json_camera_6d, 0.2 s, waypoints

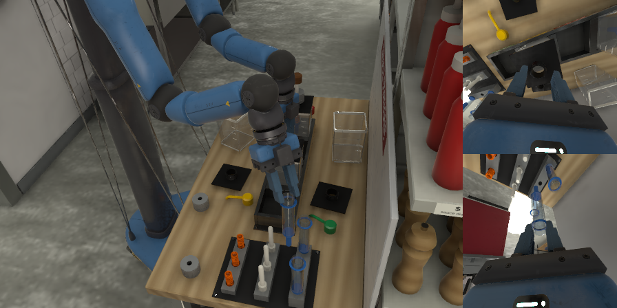R 117 84 850, 27 92 28, 90 -35 26, 27. L 150 -59 1156, 11 76 64, 70 -52 49, 49. Base. Camera 920, -10 -75 -65
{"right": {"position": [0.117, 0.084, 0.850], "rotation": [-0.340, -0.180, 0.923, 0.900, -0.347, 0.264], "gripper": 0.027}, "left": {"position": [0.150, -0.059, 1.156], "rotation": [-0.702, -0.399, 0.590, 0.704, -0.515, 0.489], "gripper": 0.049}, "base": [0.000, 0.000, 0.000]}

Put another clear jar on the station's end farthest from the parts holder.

{"right": {"position": [0.107, 0.035, 0.863], "rotation": [-0.477, -0.118, 0.871, 0.811, -0.439, 0.385], "gripper": 0.013}, "left": {"position": [0.130, -0.092, 1.176], "rotation": [-0.711, -0.393, 0.583, 0.695, -0.521, 0.497], "gripper": 0.026}, "base": [0.000, 0.000, 0.000]}
